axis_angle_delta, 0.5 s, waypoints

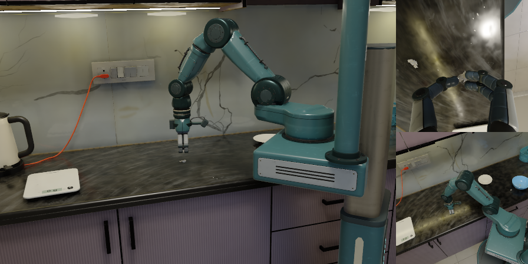R 503 -46 947, 0 -1 -100, -53 85 -1, 8, tips 0 -12 108, 10 11 109, -10 10 109. Camera -176 1020 1349, 48 -84 -25, -87 -49 -3

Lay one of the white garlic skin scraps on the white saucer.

position: -3.5 -11.6 0.0; rotation: -0.15 -0.12 -0.98 8.8; gripper: 0.8; thumb: 0.0 0.0 0.0; index: 0.0 -0.1 0.0; middle: 0.0 0.0 0.0
